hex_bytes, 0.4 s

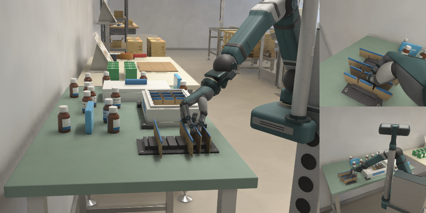R 111 341 1033, 6 86 -51, -99 0 -11, 0, tips 15 39 124, 16 53 126, 6 44 73. Base. Camera 393, 0 26 97, 100 -2 0

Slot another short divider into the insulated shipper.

86A805752800800800FFF80C80C8038008008008008017DD800800800
